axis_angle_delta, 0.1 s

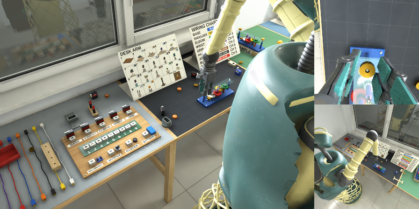R 635 -78 102, 0 0 -100, 100 7 0, 32. Base. Camera -362 565 1017, 71 -25 -66, -33 -94 0

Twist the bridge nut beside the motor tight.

position: 0.0 0.0 0.0; rotation: 0.00 0.00 1.00 4.5
